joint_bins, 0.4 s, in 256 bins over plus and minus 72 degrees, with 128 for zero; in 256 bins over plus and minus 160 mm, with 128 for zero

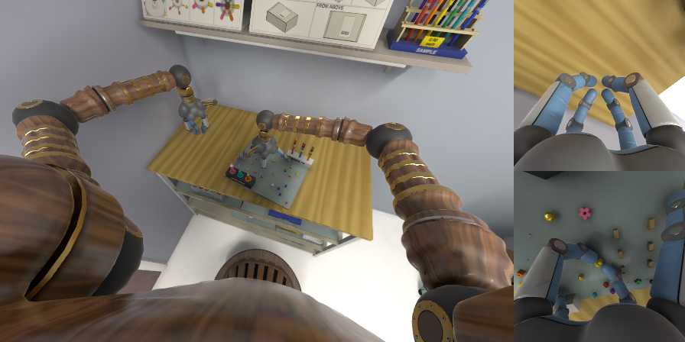R joints 13 75 -102 85 76 -77 66, 652 87 855, 0 0 -100, 99 17 0, 17, tips 0 -18 163, 135 0 167, 0 18 163, -135 0 167. L joints 61 84 -98 89 84 -82 101, 715 444 961, 0 0 -100, -32 -95 0, 19, tips 0 20 179, 20 0 179, 0 -19 179, -19 0 179. Torso joints 383. Base. Camera 106 17 1613, 53 10 -84, 19 -98 0

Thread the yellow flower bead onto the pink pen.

128 128 128 128 128 128 128 35 128 128 128 133 128 124 128 127 128 123 128 123 128 128 128 128 128 128 128 25 128 128 128 128 128 128 128 128 128 128 128 128 128 128 128 128
